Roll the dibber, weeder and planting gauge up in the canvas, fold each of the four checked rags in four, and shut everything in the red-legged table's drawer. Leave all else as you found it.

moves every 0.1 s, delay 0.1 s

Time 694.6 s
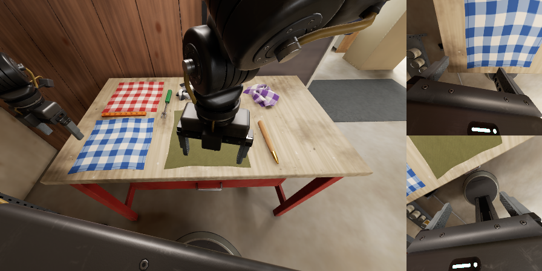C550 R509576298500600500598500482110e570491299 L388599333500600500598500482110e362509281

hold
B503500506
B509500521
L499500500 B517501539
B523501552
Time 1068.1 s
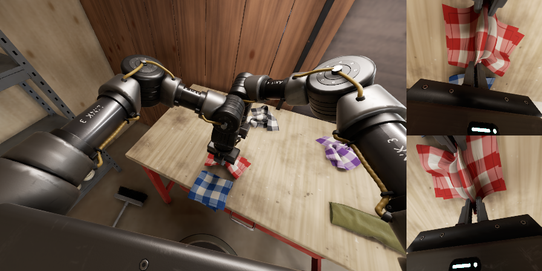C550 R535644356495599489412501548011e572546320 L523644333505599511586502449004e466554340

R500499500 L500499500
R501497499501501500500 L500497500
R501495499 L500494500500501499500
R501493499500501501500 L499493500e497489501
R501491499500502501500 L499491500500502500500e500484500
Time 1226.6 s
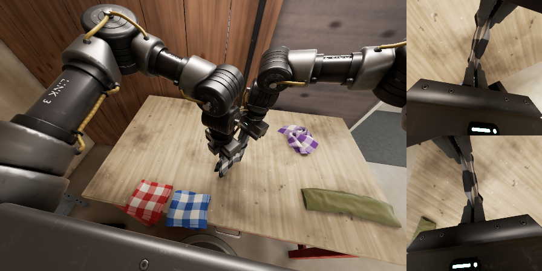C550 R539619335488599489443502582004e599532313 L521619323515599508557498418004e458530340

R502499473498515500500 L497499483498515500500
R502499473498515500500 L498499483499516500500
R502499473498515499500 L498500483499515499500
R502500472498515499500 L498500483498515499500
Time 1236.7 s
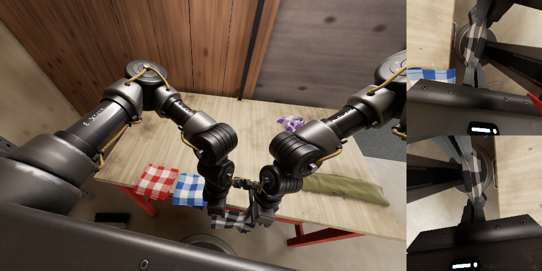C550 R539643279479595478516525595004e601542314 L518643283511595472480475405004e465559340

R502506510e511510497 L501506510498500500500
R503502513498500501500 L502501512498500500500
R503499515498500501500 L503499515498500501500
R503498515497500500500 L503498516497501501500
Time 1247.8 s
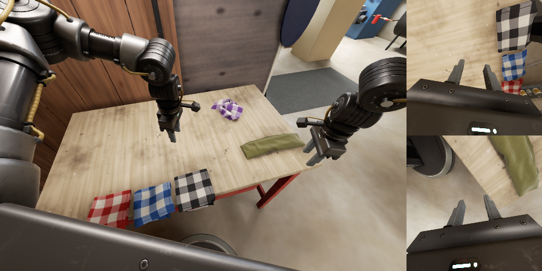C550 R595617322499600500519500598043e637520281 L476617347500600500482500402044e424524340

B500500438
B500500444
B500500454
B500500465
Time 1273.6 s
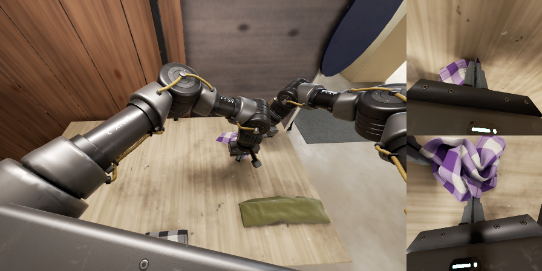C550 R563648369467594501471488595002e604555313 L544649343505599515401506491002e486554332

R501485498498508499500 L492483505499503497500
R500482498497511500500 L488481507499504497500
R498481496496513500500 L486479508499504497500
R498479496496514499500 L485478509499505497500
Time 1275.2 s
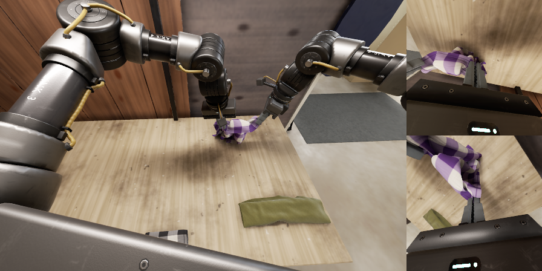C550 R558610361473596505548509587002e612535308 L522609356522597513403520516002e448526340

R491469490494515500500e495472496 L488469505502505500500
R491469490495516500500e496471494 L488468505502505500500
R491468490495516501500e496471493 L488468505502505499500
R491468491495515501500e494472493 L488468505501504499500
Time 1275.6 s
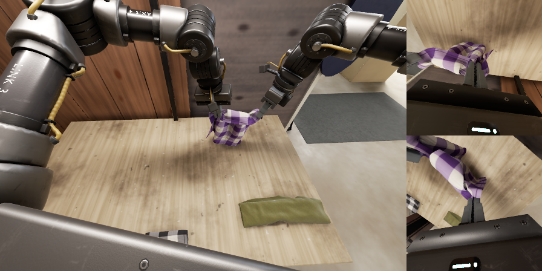C550 R555597357473596504566515574002e611523305 L517596358524596514405520524002e441517338

R491469491495514500500e494477494 L489470505502504500500
R492472492495513500500e493479495 L490473505502504500500
R493476493496512500500e494479494 L491476504502504500500
R495483495497508500500e495485495 L494483503
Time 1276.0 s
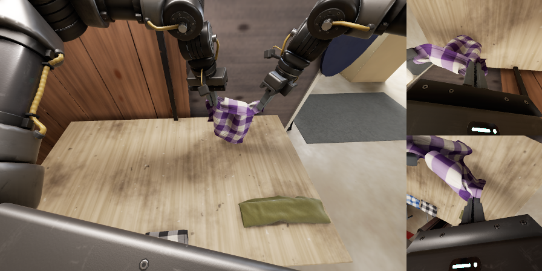C550 R552585354474597503578520559002e608514303 L512585360525596515406520529002e436511335

R496489496498505500500e497492497 L496489502500502500500
L498495501500501500500
hold
hold
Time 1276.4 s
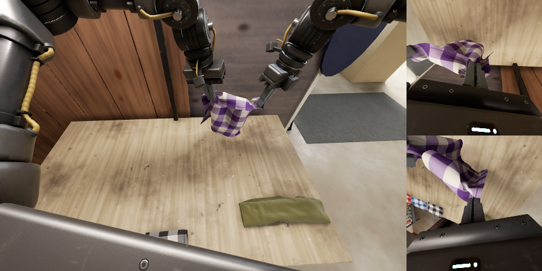C550 R551582353474597502581521555002e607511302 L511582360525596515407520531002e435509334

hold
R500499500500501500500
hold
hold
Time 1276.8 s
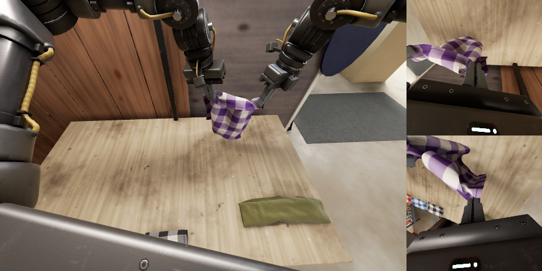C550 R551582353474597502581521555002e607511302 L511582360525596515407520531002e435509334

hold
hold
hold
hold
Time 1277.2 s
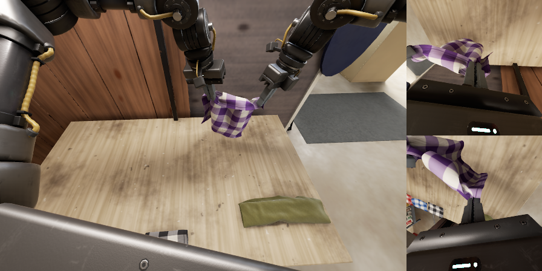C550 R551582353474597502581521555002e607511302 L511582360525596515407520531002e435509334

B500500503
B500500515
B500500533
R497500500 L497500500 B500500549
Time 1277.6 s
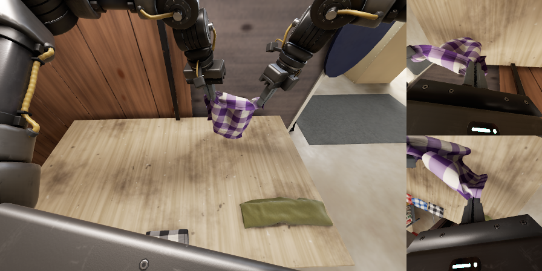C550 R550582353474596502581521555002e606511302 L511582360524596515407519531002e434509334

L495500501500500499500 B500500557
B500500557
B500500549
B500500534
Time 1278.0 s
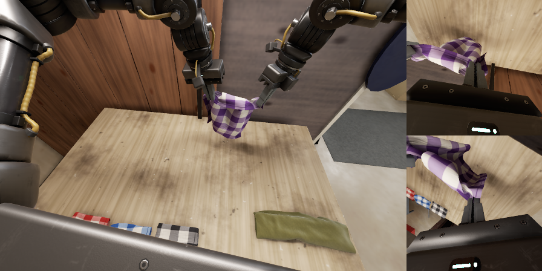C550 R551582353475597502581520554002e608511302 L511582360526595515407520531002e435509333

L504499498 B500500515
R504500499 L505500499
hold
L501500500
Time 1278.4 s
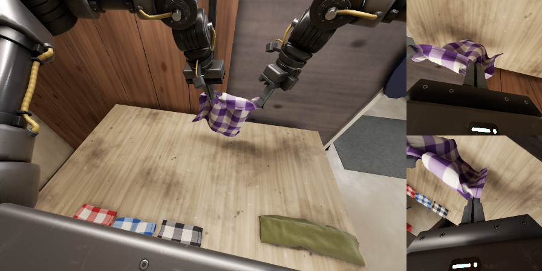C550 R551582353474597502581521554002e607511302 L511582361525596515407520531002e434509334

R499500500
hold
hold
hold
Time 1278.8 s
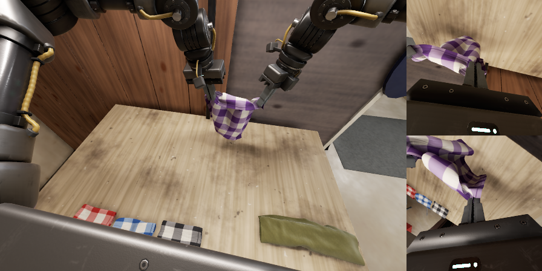C550 R551582353474597502581521554002e608511302 L511582360525596515407520531002e435509334

hold
hold
hold
hold
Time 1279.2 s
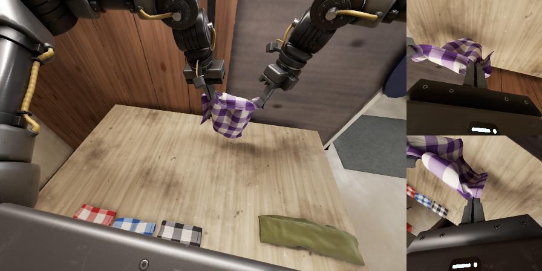C550 R551582353474597502581521554002e607511302 L511582360525596515407520531002e435509334

hold
hold
hold
hold
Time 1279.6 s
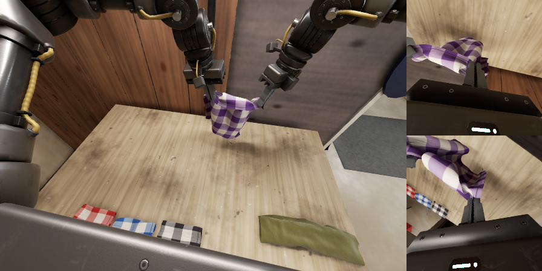C550 R551582353474597502581521554002e607511302 L511582360525596515407520531002e435509334

hold
hold
hold
hold
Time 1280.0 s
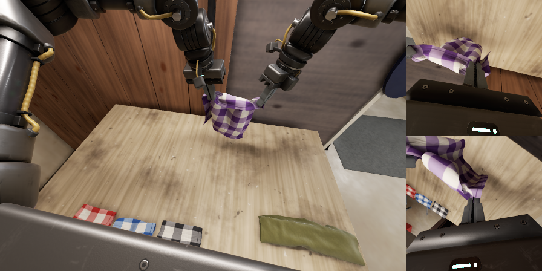C550 R551582353474597502581521554002e607511302 L511582360525596515407520531002e435509334

hold
hold
hold
hold
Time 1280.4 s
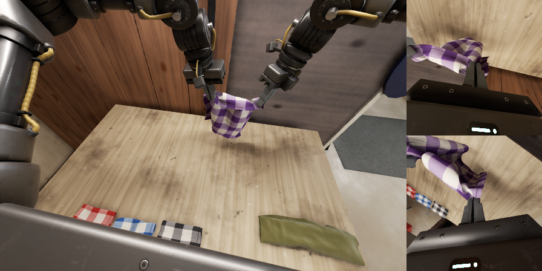C550 R551582353474597502581521554002e607511302 L511582360525596515407520531002e435509334

hold
hold
hold
hold
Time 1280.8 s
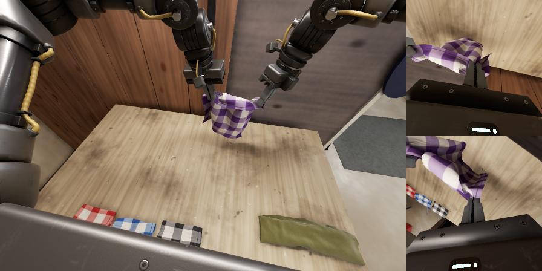C550 R551582353474597502581521554002e607511302 L511582360525596515407520531002e435509334

hold
hold
hold
hold
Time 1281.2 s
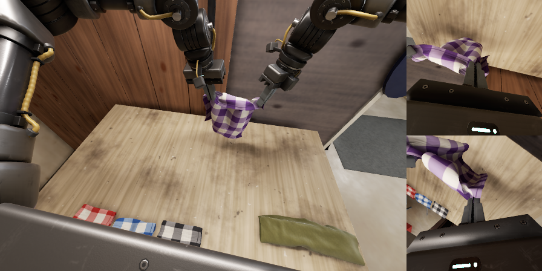C550 R551582353474597502581521554002e607511302 L511582360525596515407520531002e435509334

hold
hold
hold
hold
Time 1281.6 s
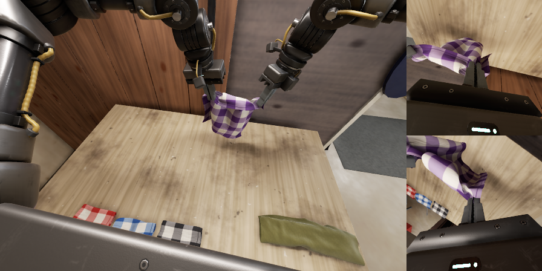C550 R551582353474597502581521554002e607511302 L511582360525596515407520531002e435509334

hold
hold
hold
hold
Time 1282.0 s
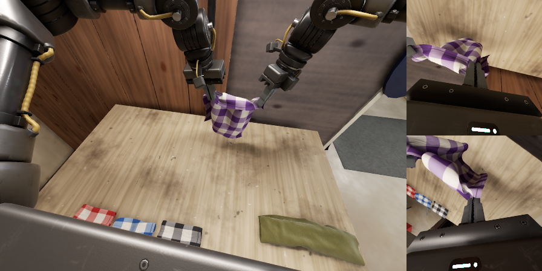C550 R551582353474597502581521554002e607511302 L511582360525596515407520531002e435509334

hold
hold
hold
hold
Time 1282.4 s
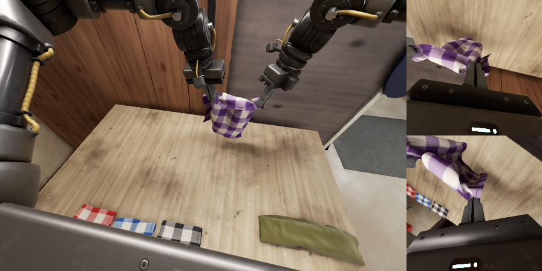C550 R551582353474597502581521554002e607511302 L511582360525596515407520531002e435509334

hold
hold
hold
hold
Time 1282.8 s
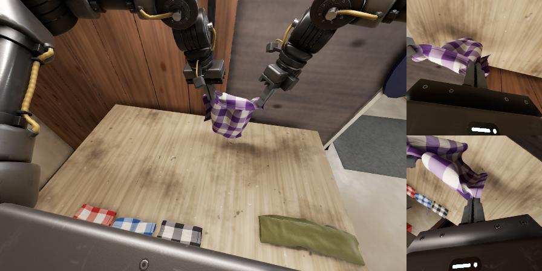C550 R551582353474597502581521554002e607511302 L511582360525596515407520531002e435509334

hold
hold
hold
hold
R499501502 L499501502
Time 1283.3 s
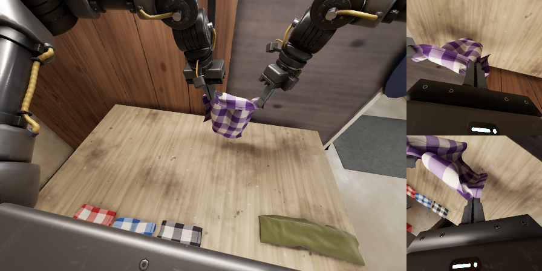C550 R551582353474597502581521554002e607511302 L511582360525596515407520531002e435509334

R498503505501500500500 L497503505499500500500
R496505510502501499500 L495505510497501500500
R493507515503501499500 L493508515496502500500
R491509519504501498500 L492510519495502500500
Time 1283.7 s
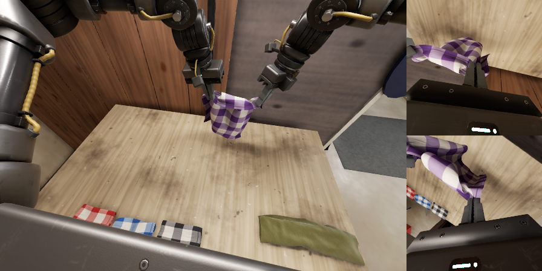C550 R550584356475597504582519554002e604513304 L510583363525596512407521531002e434511335

R491511520504501498500 L491511520495502500500
R492513519504502499500 L491513519496501500500
R494514516503502499500 L493514516497501500500
R495516511502501499500 L495516511497501500500
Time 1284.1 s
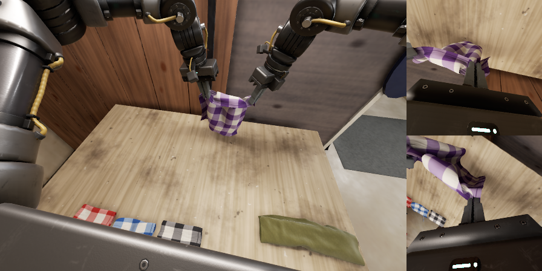C550 R546588364477597509583515553002e599516308 L506589371525597505408523532002e436515336

R497518505 L497518505
R498519497501500500500 L497519497
R497518488501500500500 L497518489500500500500
R496516480 L496516479
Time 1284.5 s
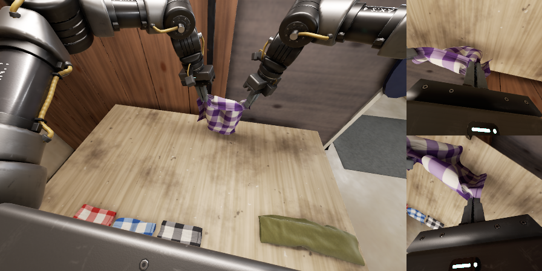C550 R545596365478597511584513553002e600521309 L505596372525597503408523532002e434520338

R495514474e514505496 L495514473
R494514469500499500500 L494514469
R494514467 L494515468
R494516466500499500500 L494516467
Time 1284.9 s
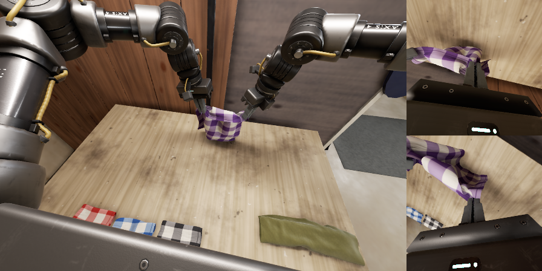C550 R542602354478597511584513553002e606523308 L503602361525597503408523532002e427524339

R495518467500498500500 L494517467e490506500
R494521468 L494521467
R494523469500499500500 L494523469
R494525470500499500500e503513502 L494525471
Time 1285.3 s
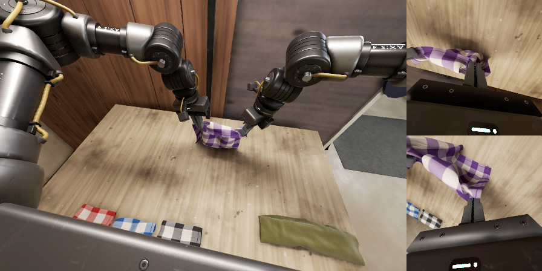C550 R540610340478597511583513555002e610529308 L500610348525597503408523532002e423528339

R495526471500498500500 L494527471
R495528471500498500500 L494528471
R495528472 L495527472
R495527473500498500500 L495526473
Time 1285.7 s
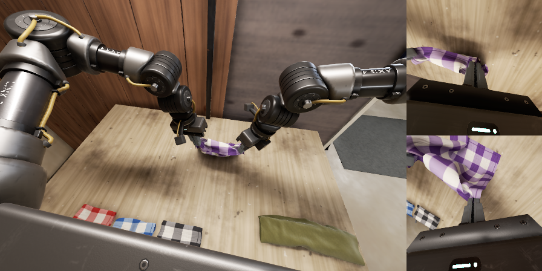C550 R538621328477597511582512557002e610536309 L498621336526597503408523532002e423535341

R495525474 L496526474
R495524476 L496525476
R496525477500499499500 L495525477
R496525478500498499500e490518505 L495524478e507518503
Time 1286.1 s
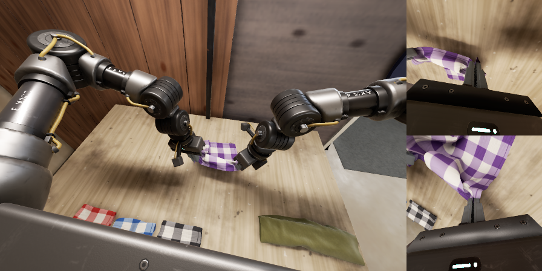C550 R536632318477597511581512558002e608544311 L496632326526597503408523532002e425544342

R496524478e491517505 L496524478
R496523477 L496523478500500501500
R496522478501499499500 L496522478
R496520480500498498500 L496520480500500502500
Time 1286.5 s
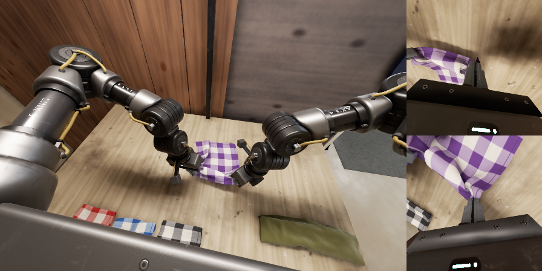C550 R534642309478597511580512559002e604552313 L495642316525597503408523532002e429552343

R497519482500498497500 L496519481500500503500
R497516484499499496500 L497517484500500504500
R497513485499499496500 L498514486500500504500
R498511487498499496500 L498511487500500505500
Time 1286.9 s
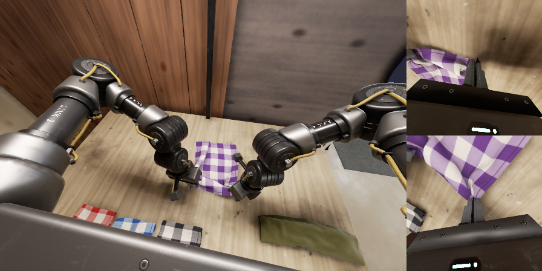C550 R533649302482598510579508561002e597558315 L493649309521598503407519532002e436558343

R498509488498500496500 L497508489500500505500
R499507491498500496500 L498506490499500504500
R499505492498500497500 L498505492499500503500
R499503495498500498500 L499503494499500503500
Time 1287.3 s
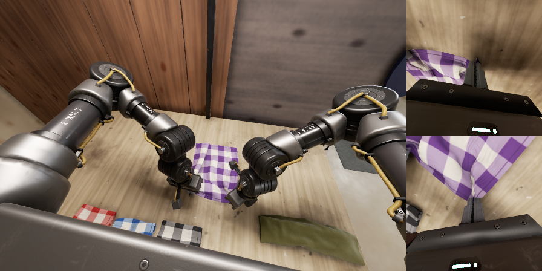C550 R532653297487599507579506561002e591560317 L492652305515599502406514532002e443560343

R499502497 L499502497
R500501498499500499500
R500500499
hold
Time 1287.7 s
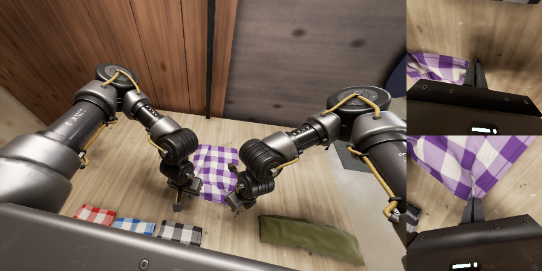C550 R532653296489599505579506561002e589560317 L492653304513599501406512532002e444560343

hold
hold
L501500500500500501500
R500502500500500497500 L501503500500500503500
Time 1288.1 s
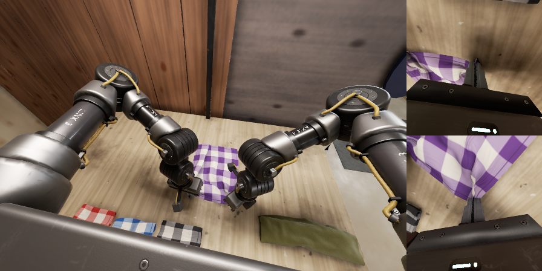C550 R532653296489599505579506561002e589560317 L492653304513599501406512532002e445560343

R500503500500500495500 L500506500501500505500
R500502500500500496500 L499506500502500507500
L499505500502500507511
L497504501501500505500
